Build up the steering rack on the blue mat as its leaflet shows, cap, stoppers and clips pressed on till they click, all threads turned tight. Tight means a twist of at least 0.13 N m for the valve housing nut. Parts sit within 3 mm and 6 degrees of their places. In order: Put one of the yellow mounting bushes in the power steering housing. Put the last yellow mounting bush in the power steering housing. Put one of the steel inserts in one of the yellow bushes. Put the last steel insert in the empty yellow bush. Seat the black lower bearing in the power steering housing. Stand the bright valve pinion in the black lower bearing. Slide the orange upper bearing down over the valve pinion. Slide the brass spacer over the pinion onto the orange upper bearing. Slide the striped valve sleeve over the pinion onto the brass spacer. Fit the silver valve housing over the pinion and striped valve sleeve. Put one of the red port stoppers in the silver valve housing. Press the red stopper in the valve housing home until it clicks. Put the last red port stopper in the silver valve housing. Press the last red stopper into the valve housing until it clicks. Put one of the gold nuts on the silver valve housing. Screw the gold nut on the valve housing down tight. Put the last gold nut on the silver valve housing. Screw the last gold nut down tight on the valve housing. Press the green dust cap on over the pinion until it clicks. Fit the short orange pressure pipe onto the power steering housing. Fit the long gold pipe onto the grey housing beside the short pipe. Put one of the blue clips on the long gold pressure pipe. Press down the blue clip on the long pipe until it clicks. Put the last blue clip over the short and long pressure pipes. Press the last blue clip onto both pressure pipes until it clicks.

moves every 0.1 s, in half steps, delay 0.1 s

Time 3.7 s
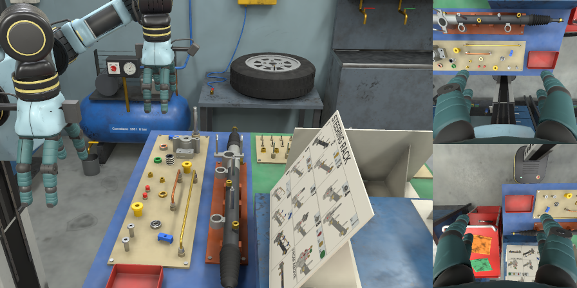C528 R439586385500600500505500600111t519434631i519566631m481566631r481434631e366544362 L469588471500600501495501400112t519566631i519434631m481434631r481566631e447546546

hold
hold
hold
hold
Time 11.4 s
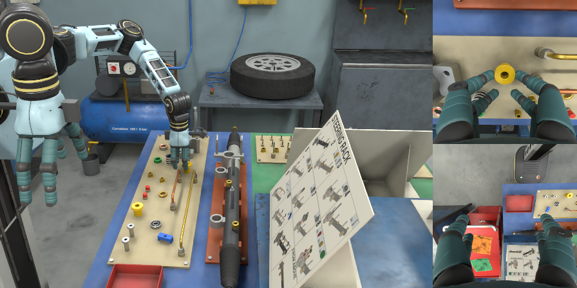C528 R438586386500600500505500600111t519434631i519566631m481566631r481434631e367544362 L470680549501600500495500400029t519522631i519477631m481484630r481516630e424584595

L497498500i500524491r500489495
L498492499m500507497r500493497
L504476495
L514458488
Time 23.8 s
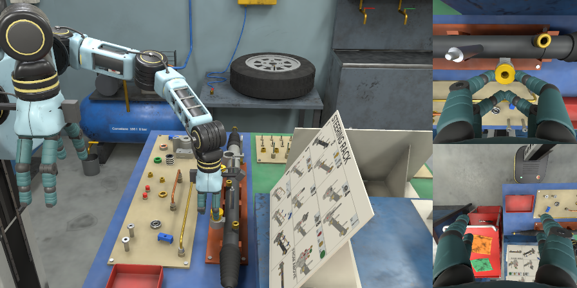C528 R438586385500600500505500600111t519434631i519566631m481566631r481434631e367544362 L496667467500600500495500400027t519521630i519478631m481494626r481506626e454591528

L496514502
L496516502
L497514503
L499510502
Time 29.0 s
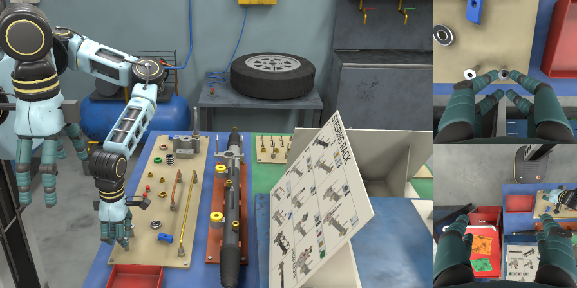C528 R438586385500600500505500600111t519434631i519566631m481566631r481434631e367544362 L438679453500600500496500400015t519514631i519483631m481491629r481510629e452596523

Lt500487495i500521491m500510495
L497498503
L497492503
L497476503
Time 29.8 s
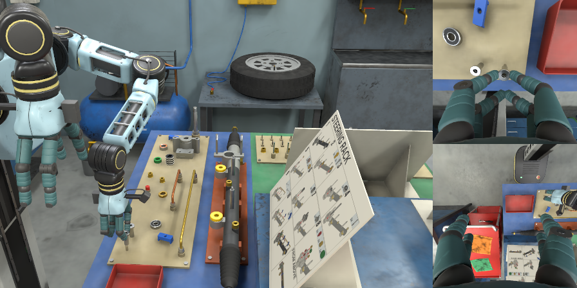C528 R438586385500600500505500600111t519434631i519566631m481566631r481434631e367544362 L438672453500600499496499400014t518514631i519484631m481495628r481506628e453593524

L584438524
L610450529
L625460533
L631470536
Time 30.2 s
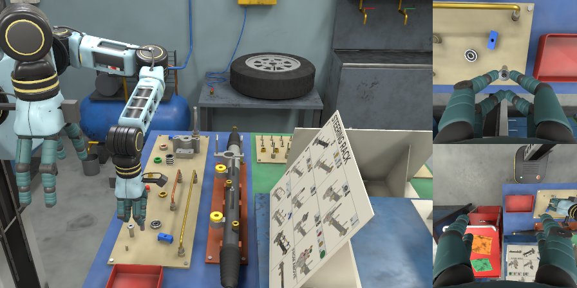C528 R438586385500600500505500600111t519434631i519566631m481566631r481434631e367544362 L451663456499600500496500400014t518514631i519484631m481495628r481506628e455587529

L632474537
L632480537
L632484537
L632490537
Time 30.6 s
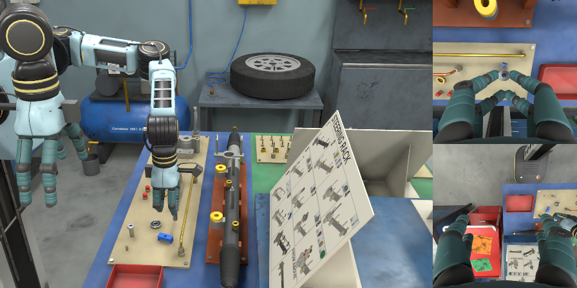C528 R438586385500600500505500600111t519434631i519566631m481566631r481434631e367544362 L472659461499600500496500400014t518514631i519484631m481495628r481506628e455585534

L628496536
L609502531
L582506525
L549506516
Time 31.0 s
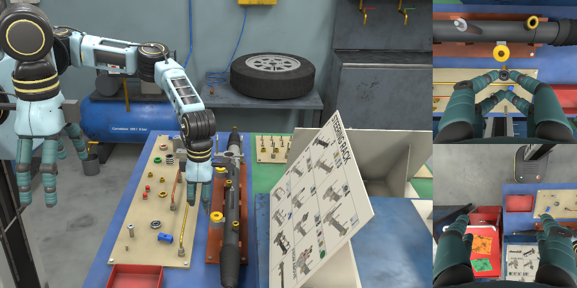C528 R439586385500600500505500600111t519434631i519566631m481566631r481434631e367544362 L492659466498600500496500400014t518514631i519484631m481495628r481506628e455586532

L524504509
hold
L500500503
hold
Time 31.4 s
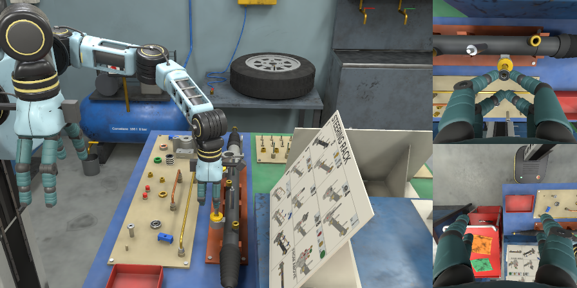C528 R438586385500600500505500600111t519434631i519566631m481566631r481434631e367544362 L496660467499600500496500400014t518514631i519484631m481495628r481506628e455587530

hold
L497500500503500497500
L496500499505500497500
L495504496507500495500
L496508499
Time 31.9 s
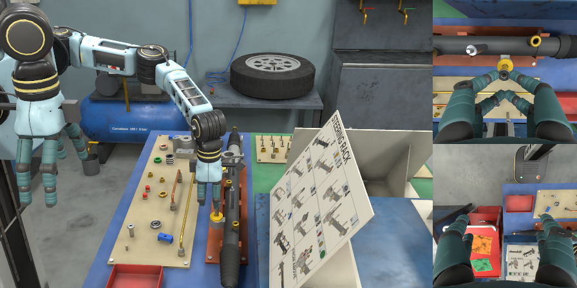C528 R438586385500600500505500600111t519434631i519566631m481566631r481434631e367544362 L496660467500600501496501400014t518514631i519484631m481495628r481506628e455587529

L497512500
L497514503
L497514503
L497514503
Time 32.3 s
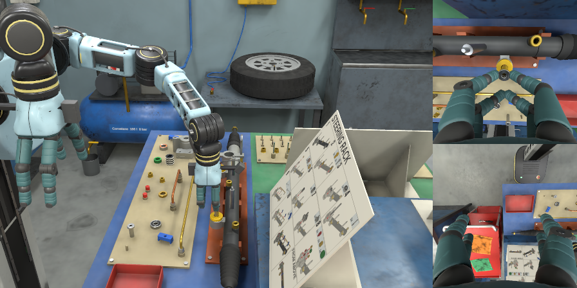C528 R438586385500600500505500600111t519434631i519566631m481566631r481434631e367544362 L496662467502600503496503400014t518514631i519484631m481495628r481506628e454587528

L497514503
L499514502
L497514500
L496514502
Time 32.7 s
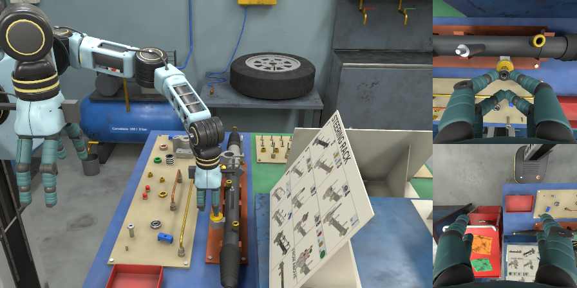C528 R438586385500600500505500600111t519434631i519566631m481566631r481434631e367544362 L496664467502600503496503400014t518514631i519484631m481495628r481506628e454589527

L497514503
L497514503
L497510503500500500500
hold
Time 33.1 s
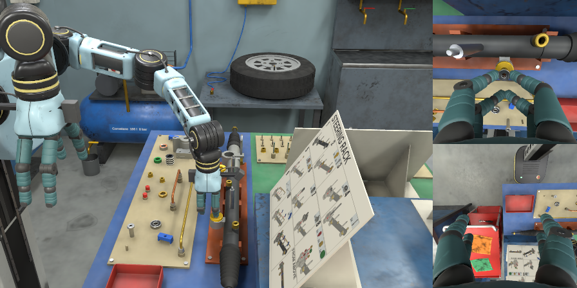C528 R438586385500600500505500600111t519434631i519566631m481566631r481434631e367544362 L496667467502600503496503400014t518514631i519484631m481495628r481506628e454590527

hold
hold
Lt500490496i500517493m500508496r500492496
L499492502t500496499i500507498m500503499r500497499
L497472500t500501500i500499500m500499500r500501500
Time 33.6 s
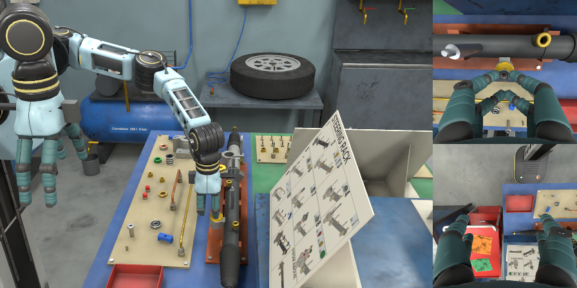C528 R438586385500600500505500600111t519434631i519566631m481566631r481434631e367544362 L496667467502600503496503400014t518514631i519484631m481495628r481506628e454590526

L494454501t500503500i500497500m500497500r500503500
L476450501t500505500i500495500m500495500r500505500
L449460503t500508500i500492500m500488502r500511502
L413480502i500495500m500487503r500512503
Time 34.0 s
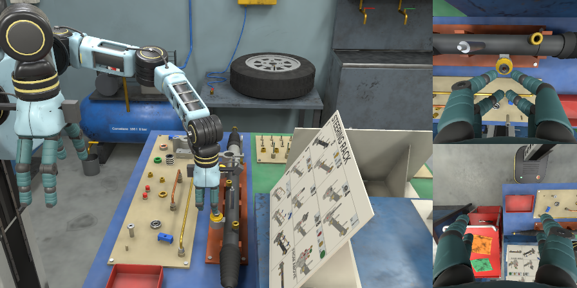C528 R438586385500600500505500600111t519434631i519566631m481566631r481434631e367544362 L495661466502600503496503400022t518518631i519480631m481491628r481510628e454588528

L381500504t500504500i500498500r500510503
L359514503499500502500i500501500m500493502r500507502
L347524503
L344530503497502503500
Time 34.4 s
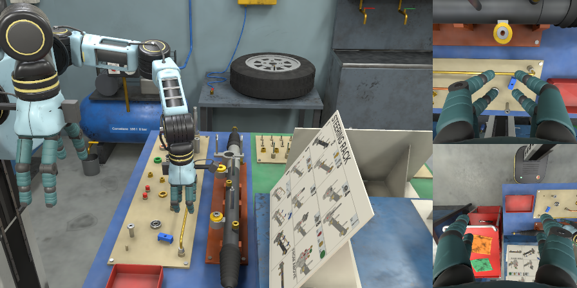C528 R438586385500600500505500600111t519434631i519566631m481566631r481434631e367544362 L478661466503600502496503400031t518523631i519476631m481479631r481521631e455585535

L344536503
L345540501496500505500m500499500r500501500e497518503
L349544502e498520490
L372542503e497522485
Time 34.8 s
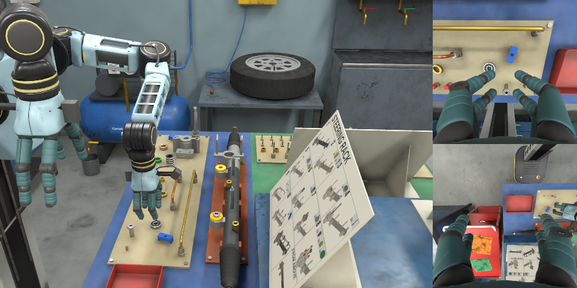C528 R438586385500600500505500600111t519434631i519566631m481566631r481434631e367544362 L454667466502600501495501400030t518523631i519477631m481478631r481522631e455587539

L401538502
L436526503
hold
hold
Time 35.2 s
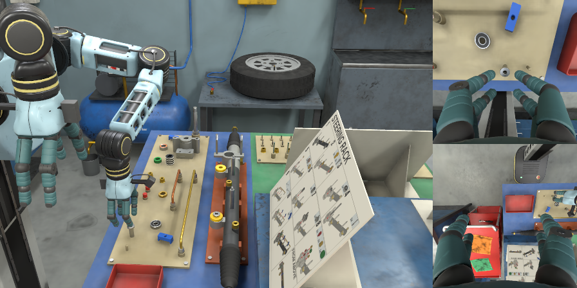C528 R438586385500600500505500600111t519434631i519566631m481566631r481434631e367544362 L440672466501600501495501400030t518523631i519477631m481477631r481523631e455590536

hold
hold
hold
L499514502499502502500
L499526502
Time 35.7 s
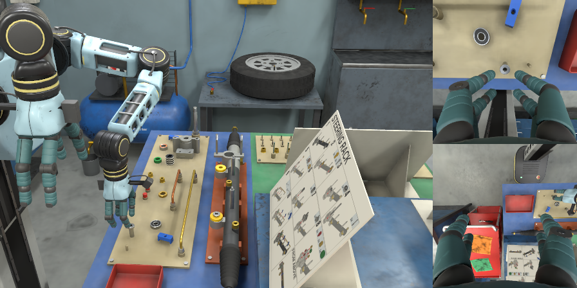C528 R438586385500600500505500600111t519434631i519566631m481566631r481434631e367544362 L438673466501600501495501400030t518523631i519477631m481477631r481523631e455591536

L499534504
L499532504
L499522504
hold
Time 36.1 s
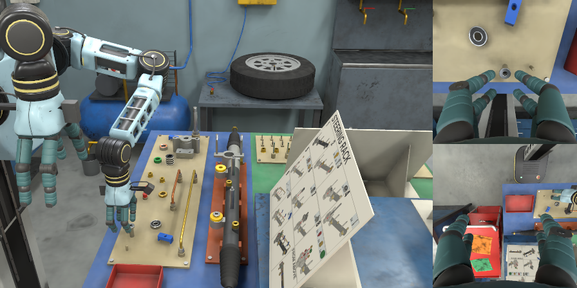C528 R438586385500600500505500600111t519434631i519566631m481566631r481434631e367544362 L438677466500600500494500400030t518523631i519477631m481477631r481523631e454593536

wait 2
L499500502
hold
Lt500494500i500506500m500507500r500494500
Lt500497499i500503499m500503499r500497499
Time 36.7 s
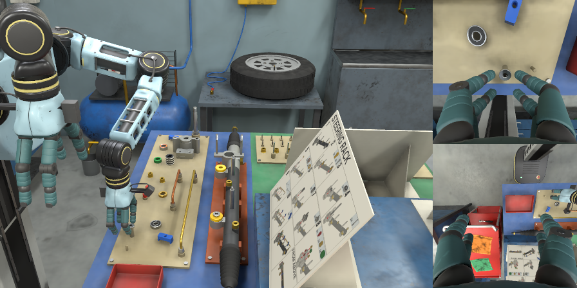C528 R438586385500600500505500600111t519434631i519566631m481566631r481434631e367544362 L438679466500600500494500400030t518523631i519477631m481477631r481523631e454594535

L499502502t500494498i500509497m500509497r500491497
Lt500495500i500505500m500506500r500495500
Lt500497501m500504501
Lt500503501i500497501m500502501r500498501
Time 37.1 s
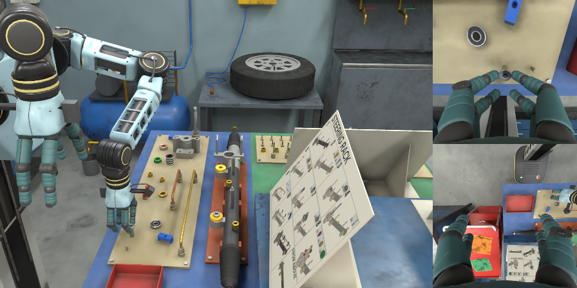C528 R438586385500600500505500600111t519434631i519566631m481566631r481434631e367544362 L438679466500600500494500400018t518517630i519483630m481485630r481516630e454594535

Lm500503500r500496500
Lt500496498i500506498m500505498r500495498
Lt500489497i500515495m500512495r500489495
Lt500485495i500521492m500517492r500484492
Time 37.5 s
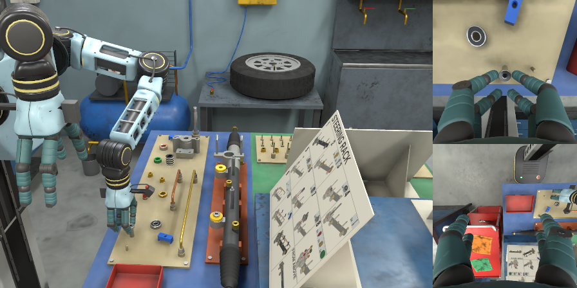C528 R438586385500600500505500600111t519434631i519566631m481566631r481434631e367544362 L438679466500600500494500400018t518517630i519483631m481489630r481512630e454594535

hold
L497498503i500519492
L496492502t500490497i500516494m500507497r500493498
L496474502t500494499i500510497m500502500r500499500
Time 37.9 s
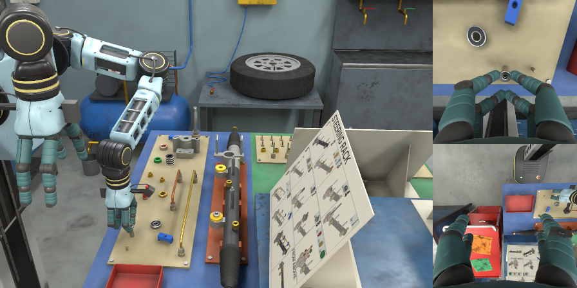C528 R438586385500600500505500600111t519434631i519566631m481566631r481434631e367544362 L439679466500600500494500400014t518515630i519485630m481495628r481506627e454594535

L497454503t500495499i500508498m500499500r500501501
L499436504i500508497
L506430512m500501499
L526436531t500494498i500510496m500503499r500497499
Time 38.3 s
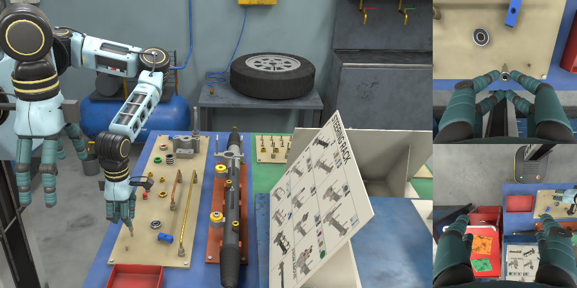C528 R438586385500600500505500600111t519434631i519566631m481566631r481434631e367544362 L438672467500600500494500400014t518515631i519485631m481493628r481508629e454591536

L552446557t500493497i500512495m500505498r500495498
L577458580t500491496i500514494m500507497r500493497
L592464597t500490496i500516493m500508496r500492496
L600472606t500491497i500513495m500511495r500489495
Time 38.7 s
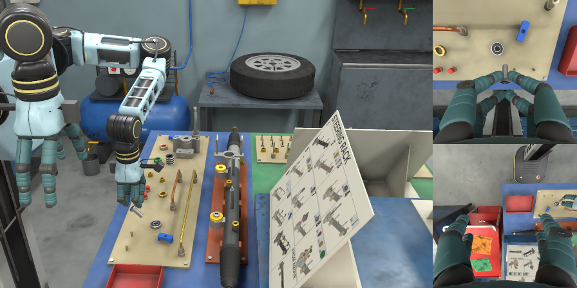C528 R438586385500600500505500600111t519434631i519566631m481566631r481434631e367544362 L447664475500600500494500400000t518509628i519493627m481494628r481507628e455585545

L602474610500500500500i500509496m500512494r500488494
L589480597t500505503i500494504m500497502r500502502
L558488565t500500501i500502500m500504499r500495499
L529494534t500504502i500494503m500496502r500503502
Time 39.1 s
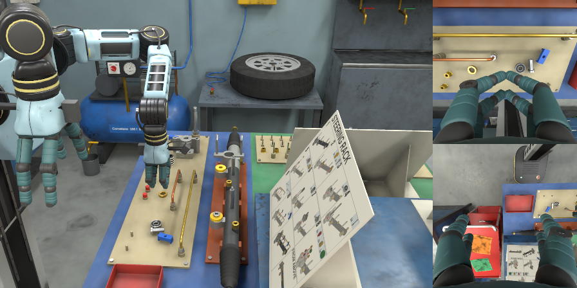C528 R438586385500600500505500600111t519434631i519566631m481566631r481434631e367544362 L462660491500600499494499400000t518509629i519494628m481494629r481507629e452581562

Li500495503m500495502r500504502
hold
Lt500501501
hold
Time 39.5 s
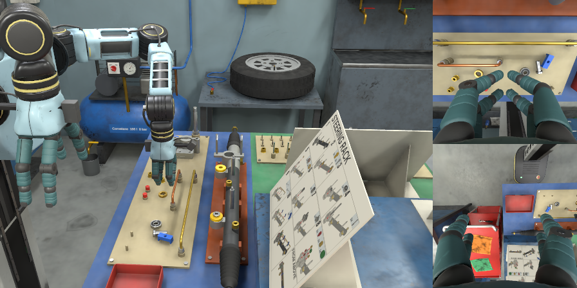C528 R438586385500600500505500600111t519434631i519566631m481566631r481434631e367544362 L465660493500600500494500400006t518512630i519490631m481490631r481510631e450581565

Li500499500
hold
hold
hold
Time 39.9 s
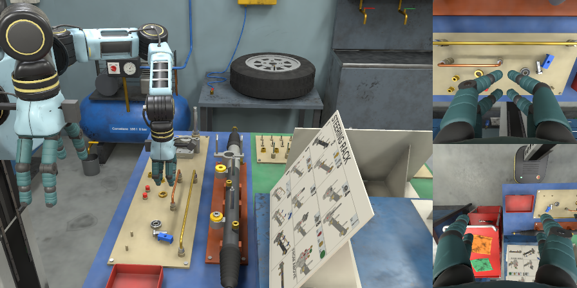C528 R438586385500600500505500600111t519434631i519566631m481566631r481434631e367544362 L465660493500600500494500400007t518512631i519489631m481489631r481511631e450580565

hold
hold
L497488500499512504500t500502500i500498500m500497500r500503500
L494478498501526508500t500509500i500491500m500491500r500510500
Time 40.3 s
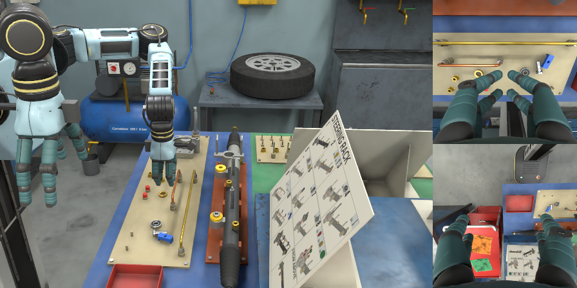C528 R438586385500600500505500600111t519434631i519566631m481566631r481434631e367544362 L465660493500600500494500400007t518512631i519489631m481489631r481511631e450580565

L492476494502546514500m500491500
L490482490505564519500t500506500r500507500
L491490485508576522500
L493496484510580523500
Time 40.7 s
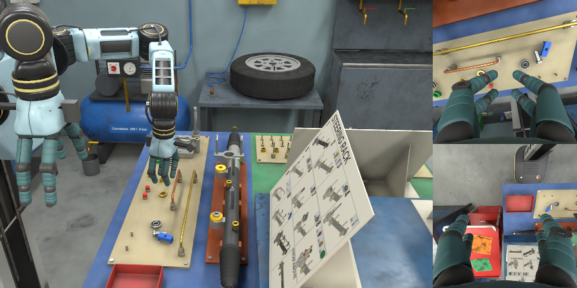C528 R438586385500600500505500600111t519434631i519566631m481566631r481434631e367544362 L464657492492600502470500405024t518520631i519480631m481480631r481520631e451580563

L492502481511582522500
L492506481515582520500
L493508479516582518500
L492508478519582515500
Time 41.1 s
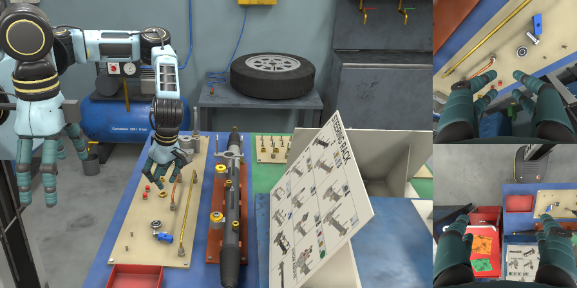C528 R439586385500600500505500600111t519434631i519566631m481566631r481434631e367544362 L463657490485598513436500423025t518520631i519480631m481480631r481521631e454581554

L493510477520582513500
L492512475521582512500
L493514474524582509500
L491516472523582506500
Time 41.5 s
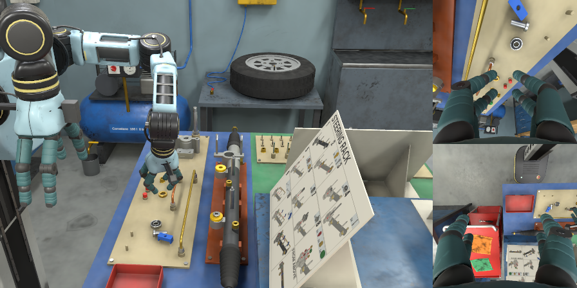C528 R438586385500600500505500600111t519434631i519566631m481566631r481434631e367544362 L462659486487594532407500463025t518520631i519480631m481479631r481521631e456582541

L493516471523582503500
L490516471524582499500
L488518470525582497500
L488518470525582494500
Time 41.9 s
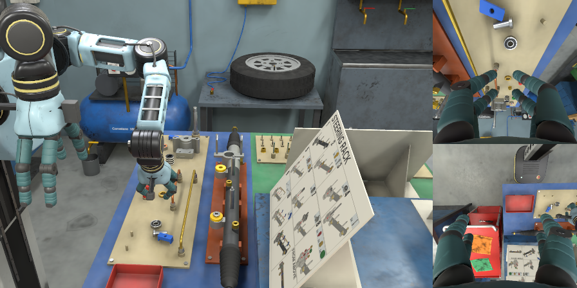C528 R438586385500600500505500600111t519434631i519566631m481566631r481434631e367544362 L461661481503588547400500507025t518520631i519480631m481479631r481521631e455583528

L487520469523582493500
L487522469522582489500
L485524467520582488500
L484524469520582485500e481514454
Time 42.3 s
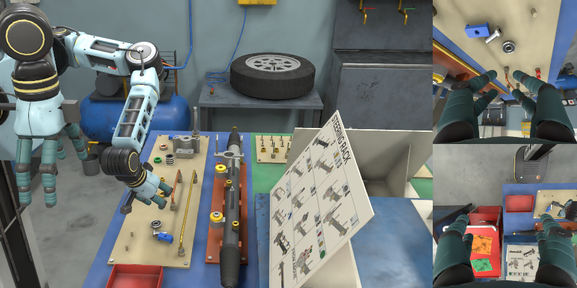C528 R438586385500600500505500600111t519434631i519566631m481566631r481434631e367544362 L460664477525582551410500544025t518520631i519480631m481479631r481521631e452583516

L481526469518582484500e484532469
L481528469515582481500e487544482
L480530471512580479500e489552494
L480532471509578479500e488554496
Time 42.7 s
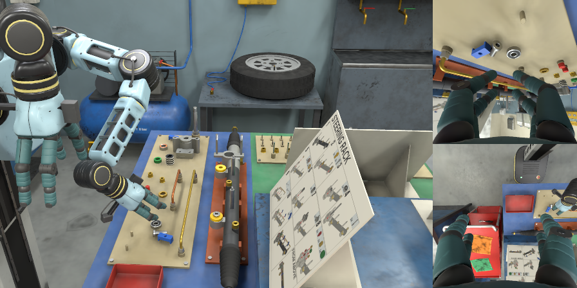C528 R438586385500600500505500600111t519434631i519566631m481566631r481434631e367544362 L459669471556573540442499582025t518520631i519480631m481479631r481521631e449586510

L480534477507566482500e490548502
L484534482504552485500e492542504
L488524490502532491500e495530506
hold
